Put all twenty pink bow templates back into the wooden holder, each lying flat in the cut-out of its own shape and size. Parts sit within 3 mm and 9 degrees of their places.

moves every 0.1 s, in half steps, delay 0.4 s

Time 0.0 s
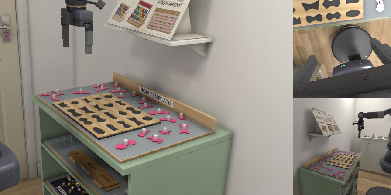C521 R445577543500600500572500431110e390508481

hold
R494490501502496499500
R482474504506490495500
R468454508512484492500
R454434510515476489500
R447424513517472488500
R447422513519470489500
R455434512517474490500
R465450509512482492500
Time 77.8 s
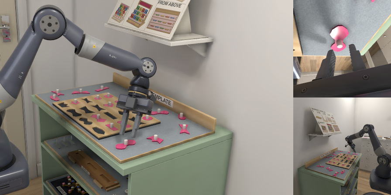C521 R490641518480587454592500461030e428553528

R496500500
hold
R498498501
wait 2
R497512497500500500496
R493524494500500500490
R493522494
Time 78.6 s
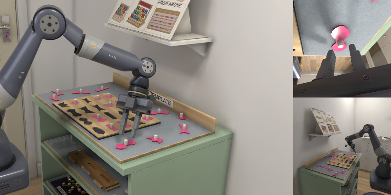C521 R489641518480587454592500461030e427553529

R495516494
hold
R499502498
R499500498500500500487
hold
R498498501
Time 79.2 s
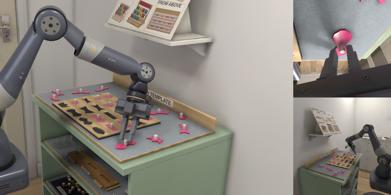C521 R488646517480587454592500461020e428554528

R498498501
R498496501
R500486500500496500500
R500474504500490500500
R499468518500480500500
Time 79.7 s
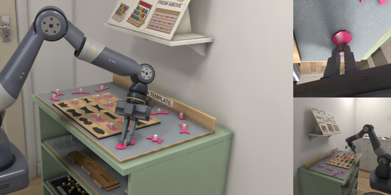C521 R488646517480587454592500461011e429554529

R500470535499470498500
R502476554499466498500
R503486565500466500500
R506492572500464500500
R504498573500464500500
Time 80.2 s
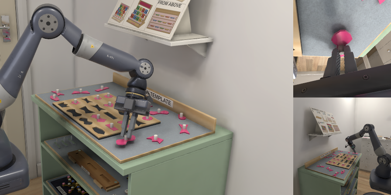C521 R489640522488587452597500475011e424551530

R504500571502466499500
R503500569502466499500
R504498571500464500500
R504498571500464500500
R505500570501466502500
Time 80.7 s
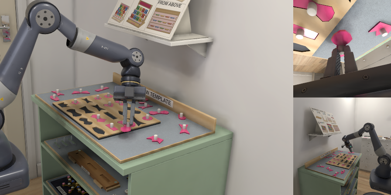C521 R490638541504586450600500508011e420550538

R505500570500466500500
R504500573502464499500
R504498571502464499500
R505498570502466499500
R504500571500464500500
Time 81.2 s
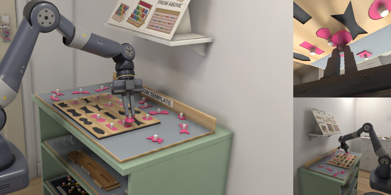C521 R491638561520586454591500540011e417551545

R504502566500464500500
R502504558500466500500
R504508547502470499500
R503514536502474499500
R500516520500482500500
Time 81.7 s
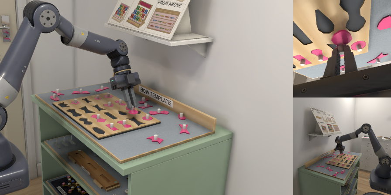C521 R493639579533586462575501566011e415553551

R500514509500488500500
R499506503
hold
hold
hold
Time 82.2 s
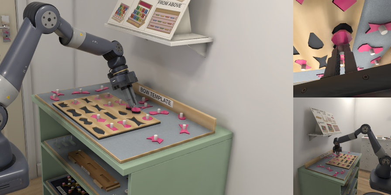C521 R493642589541586471556500583011e415554554

hold
hold
R500500496
hold
R500498496
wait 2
R500504500
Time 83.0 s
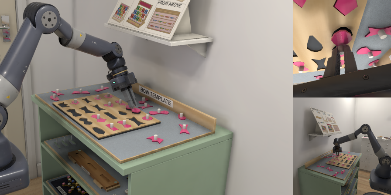C521 R493643589541586472556500583011e415554554

R501508502
R502506504
R503502501
R500500500
R497500499
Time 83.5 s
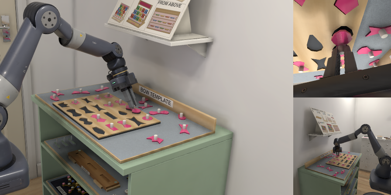C521 R494643589541586472556500583011e415554554

R497500497
R500500496
R501502497
R500504500
hold
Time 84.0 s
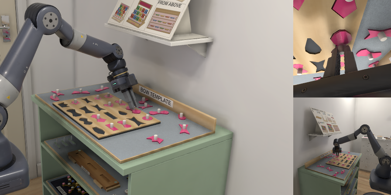C521 R494644590541586472556500583011e415554555

hold
R499500498500500500511
hold
hold
hold
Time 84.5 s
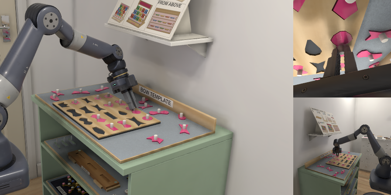C521 R494645590541586472556500583011e416555555

R499496498500500500504
R499488498
R499478498502498499504
R499474498
R505476498500498500500
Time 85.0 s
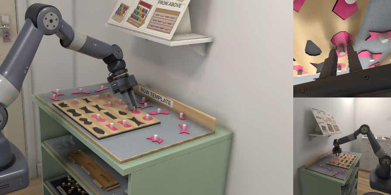C521 R494645590541586472556500583026e416555555

R531486501500492500500
R560494501500486500500
R582498502500484500500
R591500502500486500500
R576502503500488500500
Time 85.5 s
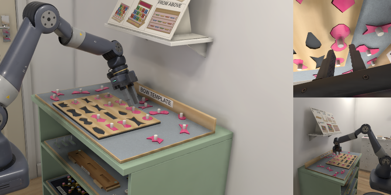C521 R497640590543587473553500585030e415554554

R551504501500488500500
R527504501501490497500
R511504500
R502504499500498500500
hold
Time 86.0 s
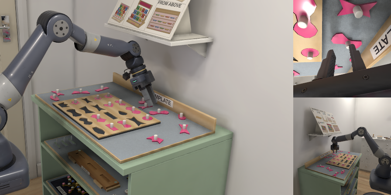C521 R517640591545587479542501591030e427562555

hold
hold
hold
R503510497502500499496
R507522497502500499490
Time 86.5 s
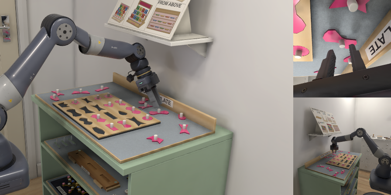C521 R519641591546587480540500592030e428563555

R507522497500500500500
R505514498
hold
R499502498
R499498498500500500487
R499498498
hold
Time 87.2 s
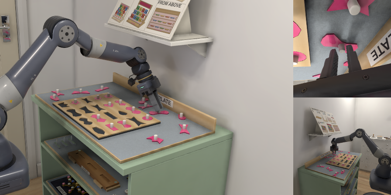C521 R520646591546587480540500592020e430565556

hold
R497496499
R497486497500504500500
R490474498500510500500
R471468494500520500500
R447468489500532500500
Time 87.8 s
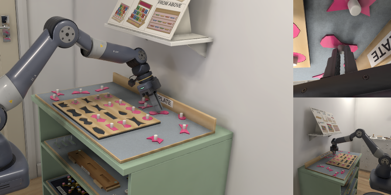C521 R520646591546587480540500592011e430565556

R418474484500536500500
R397484481500538500500
R389492478500538500500
R389498478499538503500
R389500478499538503500
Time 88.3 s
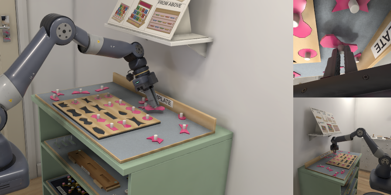C521 R512640589541587472556500583011e423560556

R389500478500538500500
R387500479500538500500
R387500479499538503500
R390500480499538503500
R390500480501538502500
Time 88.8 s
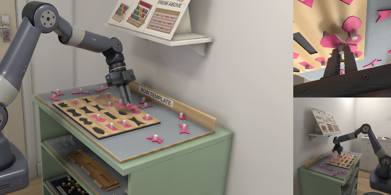C521 R479638583529586459583499556011e410550553

R394502480501536502500
R406504481501536502500
R425510486501534502500
R445514490501528502500
R464516494499520503500
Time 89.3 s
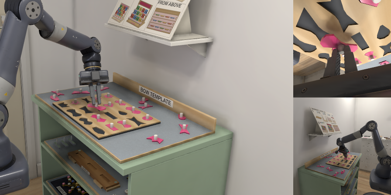C521 R449638578512586451597499523011e399545548

R483514497501512502500
R494510496500506500500
hold
hold
R500498500
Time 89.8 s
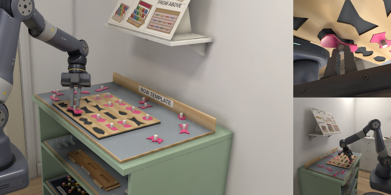C521 R435642576500587450600500501011e396544547

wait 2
R500504500
R503508501
R503506501
R503502501
R501502502
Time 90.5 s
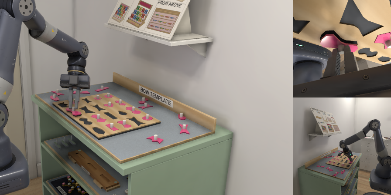C521 R435643576500586450600500500011e397544548

R498500501
R497500497
R499500494
R501502497
R502506499
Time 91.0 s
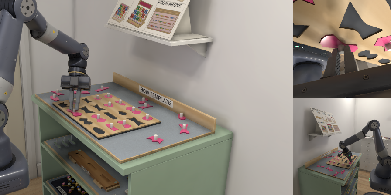C521 R435644576500586450600500500011e397544549

hold
hold
R500500500502500499511
hold
hold
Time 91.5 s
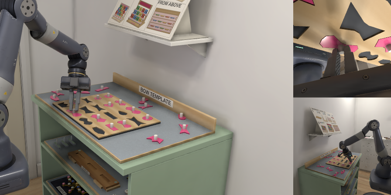C521 R436645576500586450600500500011e397545549

hold
R499498498500500500504
R499490498503498501500
R495482504505494502504
R487478519512488501500
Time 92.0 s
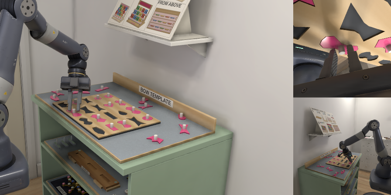C521 R436645576500587450600500500026e397545549

R475478538520484500500
R459484556522482501500
R449490572523480503500
R447494577521480503500
R447498577522480505500
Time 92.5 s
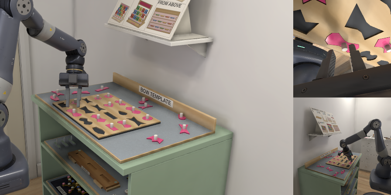C521 R431640583504592460600500510030e393542545

R447500577522480505500
R448500574523482507500
R451500571521482508500
R455504565521482508500
R464508551519484507500
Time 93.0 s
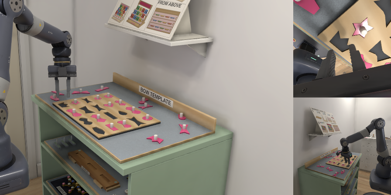C521 R417639604506598481596500529030e387541546

R475508538516486506500
R486510522511490506500
R492510510507494506500
hold
hold
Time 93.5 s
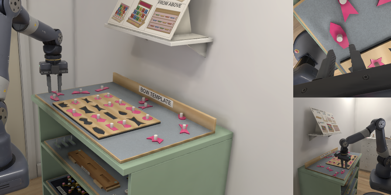C521 R407641619502600498590499543030e385542549

hold
R503514501502500499496
R505526502502500499490
R504524500
R502516499
R499508498
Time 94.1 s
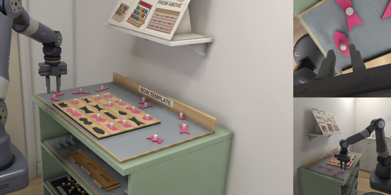C521 R406644620500600500589500545028e385543550

R499502498
hold
R501498497500500500487
hold
hold
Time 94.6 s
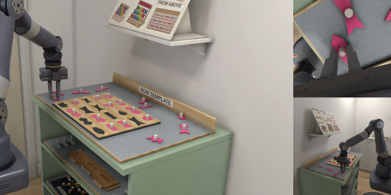C521 R406648620500600500589500545020e386544552

hold
hold
R501486497500504500500
R503472497500508500500
R506466489500520500500
R513468481500532500500
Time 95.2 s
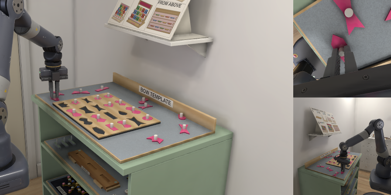C521 R407648620500600500590500544011e386544552

R518476472500536500500
R522486466500538500500
R525492462500538500500
R526496462498536501500
R525498462498536501500
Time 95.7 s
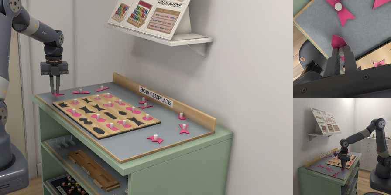C521 R410640616500600500598500521011e386541546

R525500464500536500500
R525500462500538500500
R525498462500538500500
R525498464500536500500
R525498464500536500500
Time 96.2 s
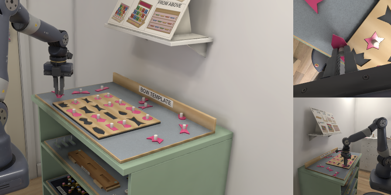C521 R417640606500600500599500485011e386539540

R525500462499536498500
R525500462499536498500
R525500462500538500500
R525498464500536500500
R525498464500536500500
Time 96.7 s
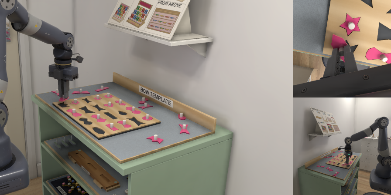C521 R423640596500600500588500452011e386538534

R525500462500536500500
R525500464500536500500
R525500464500538500500
R525498462500538500500
R525498462500536500500
